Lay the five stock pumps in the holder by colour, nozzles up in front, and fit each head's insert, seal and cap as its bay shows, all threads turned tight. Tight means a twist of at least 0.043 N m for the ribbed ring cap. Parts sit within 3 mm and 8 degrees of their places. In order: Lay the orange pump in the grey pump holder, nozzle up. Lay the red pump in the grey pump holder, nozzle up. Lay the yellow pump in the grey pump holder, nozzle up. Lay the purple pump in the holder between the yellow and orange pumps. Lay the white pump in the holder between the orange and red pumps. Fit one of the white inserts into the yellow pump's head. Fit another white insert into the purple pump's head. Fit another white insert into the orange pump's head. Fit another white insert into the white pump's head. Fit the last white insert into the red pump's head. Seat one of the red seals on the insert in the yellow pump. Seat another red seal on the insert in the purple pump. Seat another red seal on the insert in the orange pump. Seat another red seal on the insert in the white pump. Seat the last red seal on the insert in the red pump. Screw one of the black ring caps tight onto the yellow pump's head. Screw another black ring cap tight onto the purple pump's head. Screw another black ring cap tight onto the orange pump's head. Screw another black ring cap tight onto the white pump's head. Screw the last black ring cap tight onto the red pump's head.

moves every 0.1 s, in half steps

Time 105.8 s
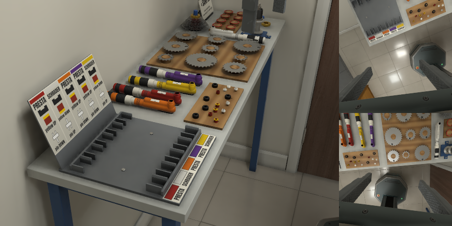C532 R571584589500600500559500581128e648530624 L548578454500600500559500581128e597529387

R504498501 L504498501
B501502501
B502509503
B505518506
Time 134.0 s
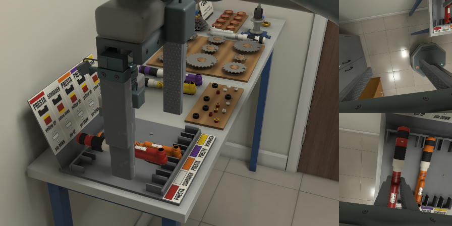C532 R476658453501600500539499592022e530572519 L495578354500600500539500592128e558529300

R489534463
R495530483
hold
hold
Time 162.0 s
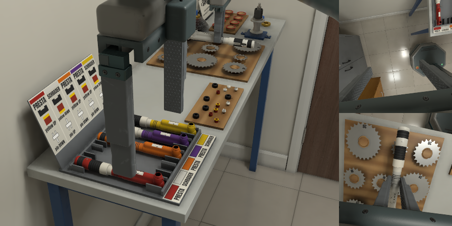C532 R546657615500600501469501405022e629572603 L495578355500600500539500592128e558529300

R431498328498424502500e432480491
R431498328498408502500e419478487
R429498328498398500500
R429498328498394500500
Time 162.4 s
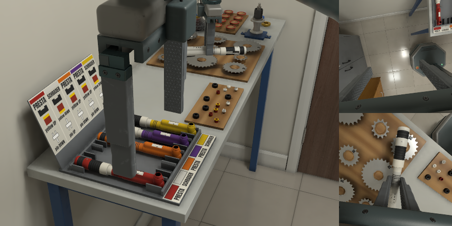C532 R535657589500600501517501401022e618568601 L495578355500600500539500592128e558529300

R429498328498392500500
R431500328498392500500e378484465
R431500328498392500500e374484458
R430498330498392500500e369484449
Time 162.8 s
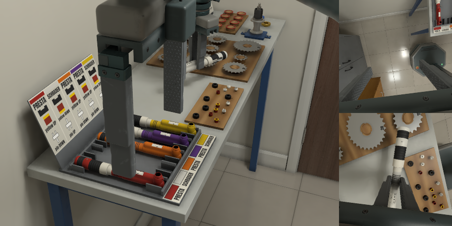C532 R523657562500600501569500428022e600565596 L495578354500600500539500592128e558529300

R430498330498392500500e367492440
R430498330498394502500e367492430
R430498330498394502500
R432498331498394502500
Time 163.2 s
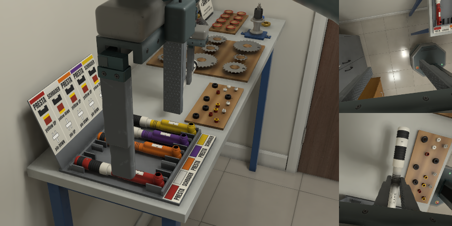C532 R512657535500600500598500478022e579564586 L495578354500600500539500592128e558529300

R432498332500394502500
R432498332500394500500e373510395
R432498332500394502500e379508386
R432498331500392502500
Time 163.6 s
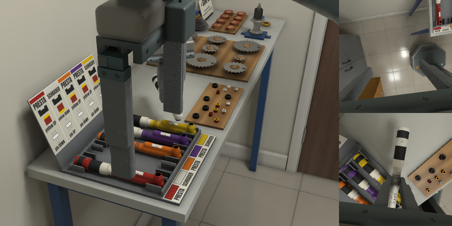C532 R500657509500600500593499536022e559565570 L495578354500600500539500592128e558529300

R432498331498392502500
R432496332498394502500
R432498332500398500500
R433498337500406502500e416524352
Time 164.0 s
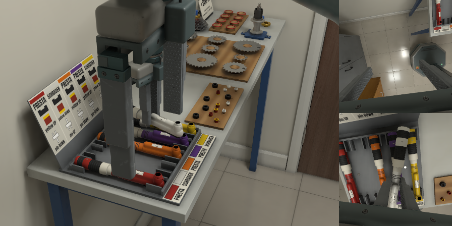C532 R489657482501600500559500581022e542568550 L495578354500600500539500592128e558529300

R440504352500432502500
R450512377500460502500
R467524416
R483536452
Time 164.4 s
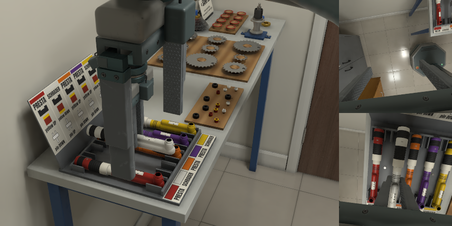C532 R481658464501600500538499592022e533572530 L495578354500600500539500592128e558529300

R494530480
hold
hold
hold
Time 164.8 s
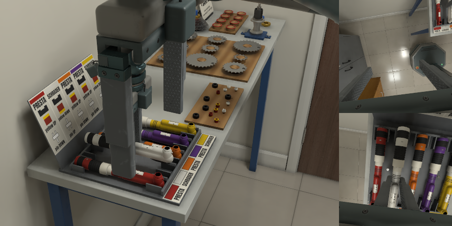C532 R480663462500600500538500592022e532575527 L495578354500600500539500592128e558529300

hold
hold
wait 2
R504498503
R505498505
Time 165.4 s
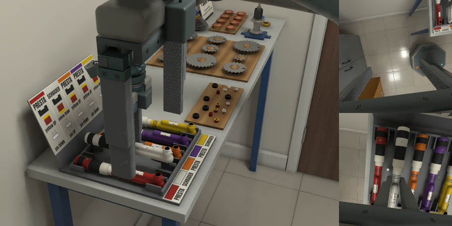C532 R480663462500600500538500592022e532575527 L495578354500600500539500592128e558529300

hold
R503498505
hold
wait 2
R504506501
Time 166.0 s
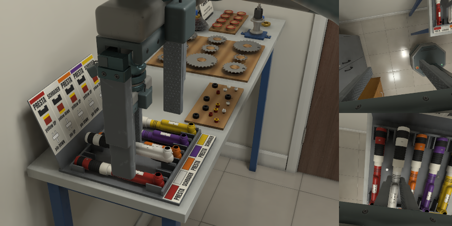C532 R480663462500600500538500592022e532575528 L495578354500600500539500592128e558529300

R504514501
R504526501
R502530500
R502530500
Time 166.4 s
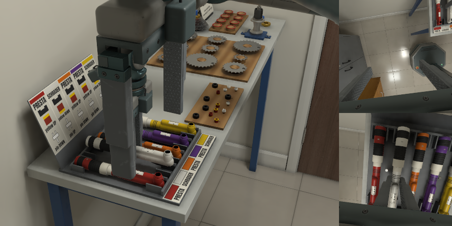C532 R481666462500600500538500592022e531577527 L495578354500600500539500592128e558529300

R502528500
R502524500
R502518500
hold
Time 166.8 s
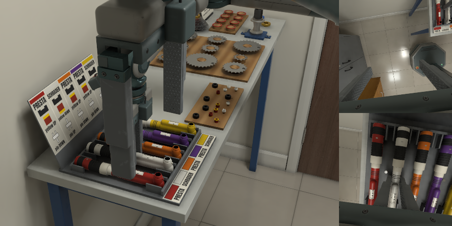C532 R481671462500600500538500592022e531580527 L495578354500600500539500592128e558529300

hold
hold
hold
R504498501500500500510
